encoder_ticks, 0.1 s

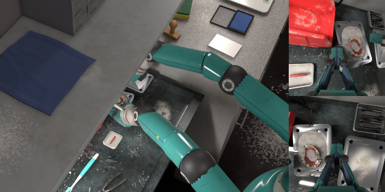R joints 7 67 37 -10 48 -18, 772 -263 46, 47 12 -88, 19 -98 -3, 0. L joints -26 73 55 -44 20 58, 725 -138 44, 62 -30 -72, -8 -94 32, 0. Torso joints 453. Camera 275 735 1418, 22 -57 -79, -90 -44 6
2129,2807,2464,1937,2593,1842,0,1757,2884,2678,1545,2273,2711,0,453

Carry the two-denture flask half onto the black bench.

2132,2841,2427,1939,2592,1838,0,1764,2912,2653,1544,2267,2707,0,453
